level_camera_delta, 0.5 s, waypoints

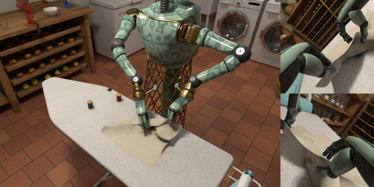R 25 700 693, 27 94 -22, -18 -18 -97, 28, tips 13 19 104, 18 59 105, 4 60 105. L 131 668 678, -20 95 -23, 62 31 72, 0, tips 12 -33 105, 16 -43 105, 4 -43 106. Camera 1618, 0 61 80, 100 0 0

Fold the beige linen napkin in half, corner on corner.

R500500500500500500485t500505500i500490500m500490500 Lt502483494i501510496m500506497
